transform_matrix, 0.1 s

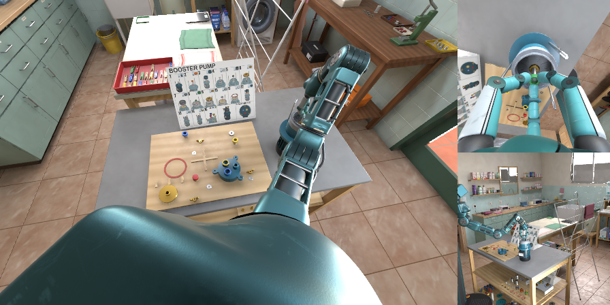R 650 70 256, 0 0 -100, -84 -54 0, 14, tips 0 -15 152, 14 8 152, -13 7 152. Base. Head 34 57. Camera 88 39 725, 45 31 -84, 56 -83 0
matrix: 0.542 -0.840 0.002 0.650 -0.840 -0.542 0.002 0.070 0.000 -0.002 -1.000 0.256; gripper: 0.014; thumb: 0.000 -0.015 0.152; index: 0.014 0.008 0.152; middle: -0.013 0.007 0.152
base: 0.000 0.000 0.000
head: 0.600 0.999

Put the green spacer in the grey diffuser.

matrix: 0.542 -0.841 0.004 0.650 -0.841 -0.542 0.002 0.070 0.000 -0.004 -1.000 0.245; gripper: 0.000; thumb: 0.000 -0.009 0.149; index: 0.004 0.003 0.147; middle: -0.003 0.002 0.147
